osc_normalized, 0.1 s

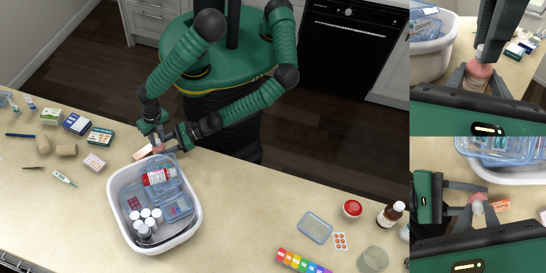R 188 -447 107, 0 0 -100, 14 -99 0, 26. L 187 -453 46, -24 -91 -34, -97 25 0, 50. Base. Camera 963 -696 1223, -50 30 -81, 52 85 -1

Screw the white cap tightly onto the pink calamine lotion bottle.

[-0.003, 0.000, -0.002, 0.000, 0.002, -0.280, 0.99, 0.000, 0.000, 0.000, 0.000, 0.000, 0.000, 0.25, 0.000, 0.000, 0.000]
